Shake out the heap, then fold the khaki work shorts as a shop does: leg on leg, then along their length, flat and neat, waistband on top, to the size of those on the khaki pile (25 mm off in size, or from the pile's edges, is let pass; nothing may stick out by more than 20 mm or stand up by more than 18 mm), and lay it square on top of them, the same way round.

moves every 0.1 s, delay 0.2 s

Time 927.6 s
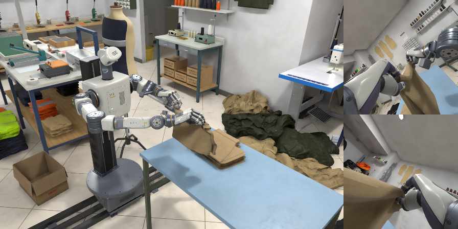C527 R537667558588548499548412499005t514537624i519556626m505556627r487550623l472550609e403671565 L505667596553570453447571547003t517461623i516441626m503444626r487451622l472449609e503703684

hold
hold
hold
hold
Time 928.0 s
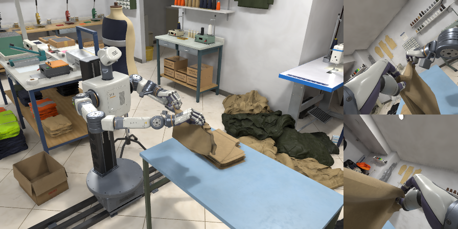C527 R537667558588548499548412499005t514537624i519556626m505556627r487550623l472550609e403671565 L505667596553570453447571547003t517461623i516441626m503444626r487451622l472449609e503703684

hold
hold
hold
hold
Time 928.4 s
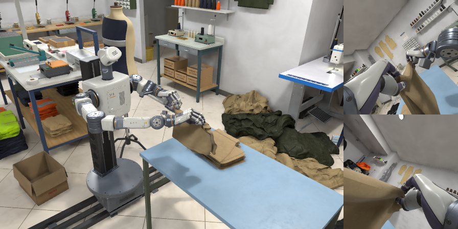C527 R537667558588548499548412499005t514537624i519556626m505556627r487550623l472550609e403671565 L505667596553570453447571547003t517461623i516441626m503444626r487451622l472449609e503703684

hold
hold
hold
hold
hold
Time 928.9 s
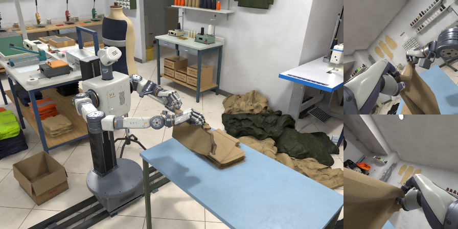C527 R537667558588548499548412499005t514537624i519556626m505556627r487550623l472550609e403671565 L505667596553570453447571547003t517461623i516441626m503444626r487451622l472449609e503703684

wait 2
B500502500
B502509500
L500499501 B504519500
B505530500
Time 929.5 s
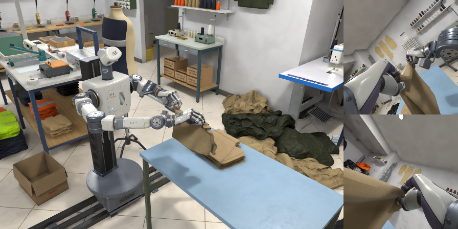C527 R537667558588548499548412499005t514537624i519556626m505556627r487550623l472550609e403671565 L505667596553570453447571547003t517461623i516441626m503444626r487451622l472449609e503703685

B507540500
B509548500
B510555500
B512561500
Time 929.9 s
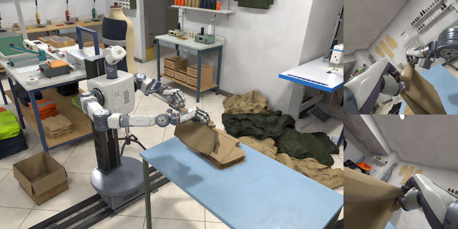C527 R546667565588548499548412499005t514537624i519556626m505556627r487550623l472550609e411671572 L514667604553570453447571547003t517461623i516441626m503444626r487451622l472449609e511703692

B513566500
B512569500
B512569500
B513568500
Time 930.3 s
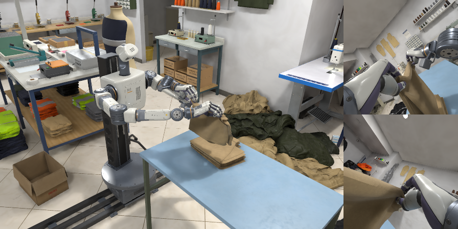C527 R565667581588548499548412499005t514537624i519556626m505556627r487550623l472550609e431671588 L533667620553570453447571547003t517461623i516441626m503444626r487451622l472449609e531703708

B512564500
B511560500
B511555500
B509548500
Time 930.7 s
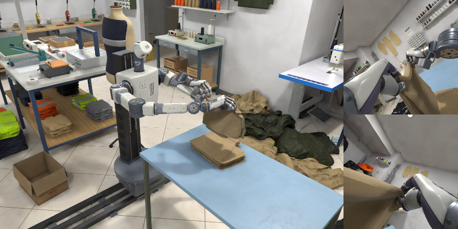C527 R588667601588548499548412499005t514537624i519556626m505556627r487550623l472550609e453671607 L556667639553570453447571547003t517461623i516441626m503444626r487451622l472449609e553703727

B507539500
B505529500
B504519500
hold
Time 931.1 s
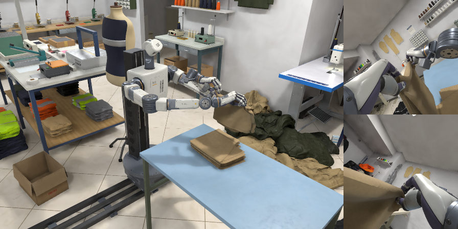C527 R604667614587548499548413499005t514537624i519556626m505556627r487550623l472550609e469671621 L572667653553570453447571547003t517461623i516441626m503444626r487451622l472449609e569703740

hold
hold
hold
hold
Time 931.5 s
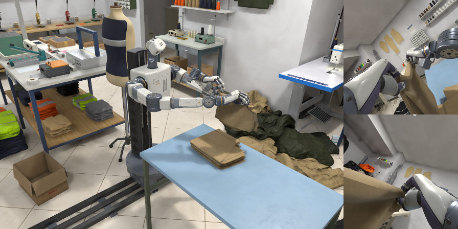C527 R608667617587548499548413499005t514537624i519556626m505556627r487550623l472550609e473671624 L576667655553570453447571547003t517461623i516441626m503444626r487451622l472449609e573703743

hold
hold
hold
hold
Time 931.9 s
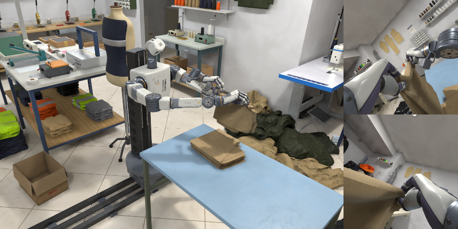C527 R608667617588548499548412499005t514537624i519556626m505556627r487550623l472550609e473671624 L575667655553570453447571547003t517461623i516441626m503444626r487451622l472449609e573703743

hold
L500500500
hold
hold
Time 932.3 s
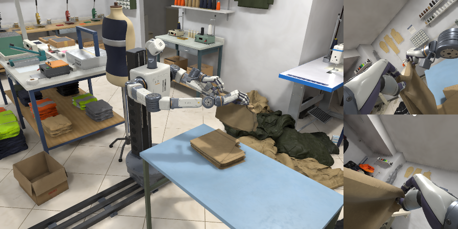C527 R608667617588548499548412499005t514537624i519556626m505556627r487550623l472550609e473671624 L575667655553570453447571547003t517461623i516441626m503444626r487451622l472449609e573703743

hold
hold
hold
hold
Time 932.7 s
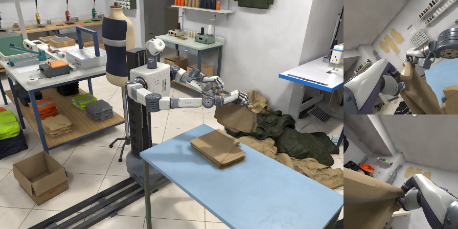C527 R608667617588548499548412499005t514537624i519556626m505556627r487550623l472550609e473671624 L575667655553570453447571547003t517461623i516441626m503444626r487451622l472449609e573703743

hold
hold
hold
hold
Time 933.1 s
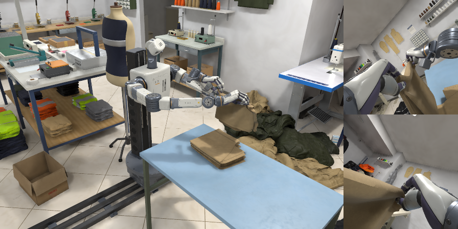C527 R608667617588548499548412499005t514537624i519556626m505556627r487550623l472550609e473671624 L575667655553570453447571547003t517461623i516441626m503444626r487451622l472449609e573703743

hold
hold
hold
hold
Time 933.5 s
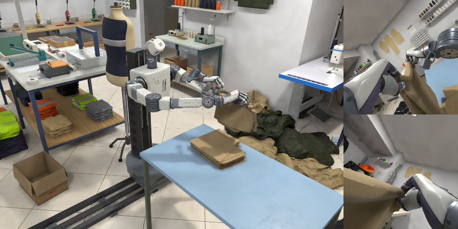C527 R608667617588548499548412499005t514537624i519556626m505556627r487550623l472550609e473671624 L575667655553570453447571547003t517461623i516441626m503444626r487451622l472449609e573703743

hold
hold
hold
hold
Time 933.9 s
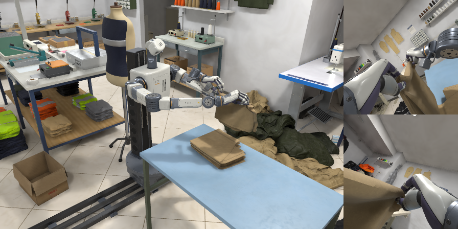C527 R608667617588548499548412499005t514537624i519556626m505556627r487550623l472550609e473671624 L575667655553570453447571547003t517461623i516441626m503444626r487451622l472449609e573703743

hold
hold
hold
hold
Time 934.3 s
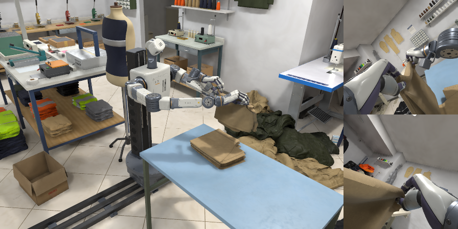C527 R608667617588548499548412499005t514537624i519556626m505556627r487550623l472550609e473671624 L575667655553570453447571547003t517461623i516441626m503444626r487451622l472449609e573703743

hold
hold
hold
hold
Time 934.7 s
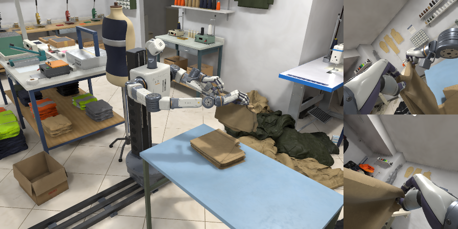C527 R608667617588548499548412499005t514537624i519556626m505556627r487550623l472550609e473671624 L575667655553570453447571547003t517461623i516441626m503444626r487451622l472449609e573703743

hold
hold
hold
hold
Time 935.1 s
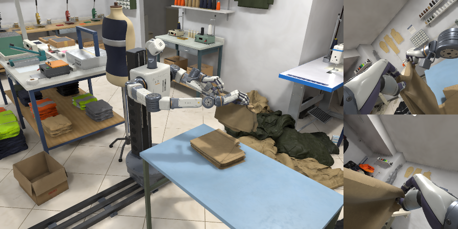C527 R608667617588548499548412499005t514537624i519556626m505556627r487550623l472550609e473671624 L575667655553570453447571547003t517461623i516441626m503444626r487451622l472449609e573703743

hold
hold
hold
hold
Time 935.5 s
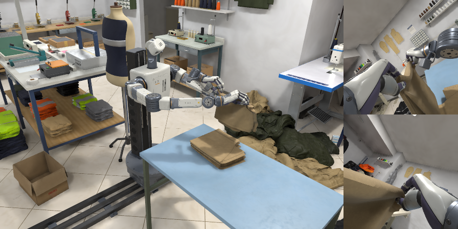C527 R608667617588548499548412499005t514537624i519556626m505556627r487550623l472550609e473671624 L575667655553570453447571547003t517461623i516441626m503444626r487451622l472449609e573703743

hold
hold
hold
hold
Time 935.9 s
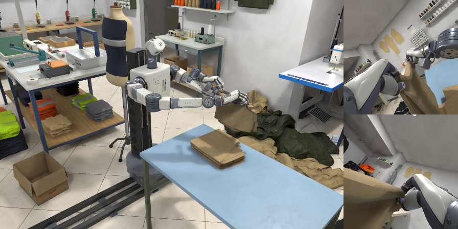C527 R608667617588548499548412499005t514537624i519556626m505556627r487550623l472550609e473671624 L575667655553570453447571547003t517461623i516441626m503444626r487451622l472449609e573703743

R501501501 L501501502
R503502502 L504502504
R506505504500501500500 L507504506500501500500
R508506505 L509506507
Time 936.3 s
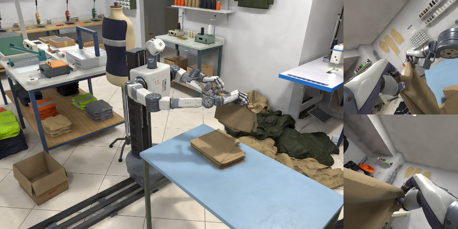C527 R608667617588548499548412499005t514537624i519556626m505556627r487550623l472550609e473671624 L575667655553570453447571547003t517461623i516441626m503444626r487451622l472449609e573704743

R509511505500502500500 L511510508500502500500
R509512505500502500500 L512513508500502500500
R508517504500502500500 L510516506500502500500
R506518502 L507519504
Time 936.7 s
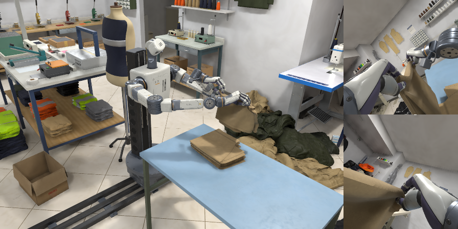C527 R610669619588548498548412499005t514537624i519556626m505556627r487550623l472550609e475676625 L579669657553570452448571547003t517461623i516441626m503444626r487451622l472449609e574706748

R503521501500501500500 L503520502
R501520501 L501521501
R500521500 L500521500
R500521500 L500521500e499511510
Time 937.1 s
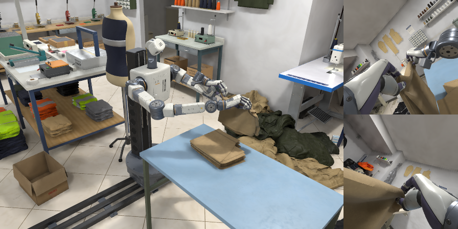C527 R613676620587548496548412498005t514537624i519556626m505556627r487550623l472550609e478685627 L582676659552570451449571548003t517461623i516441626m503444626r487451622l472449609e575711753

R497520497 L497520498
R494518495 L493518496
R490516492 L489517493
R488515491 L487515491
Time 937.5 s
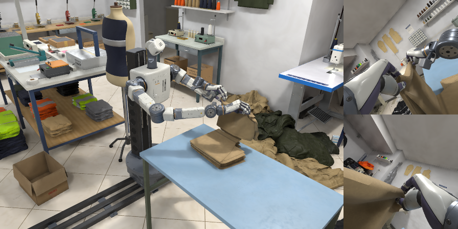C527 R613685620587549496548413498005t514537624i519556626m505556627r487550623l472550609e478691628 L582684659552570451449571548003t517461623i516441626m503444626r487451622l472449609e574716757

R487513490 L487513490
R487512489 L486512489
R486512489 L485511489
R485510489 L485510489
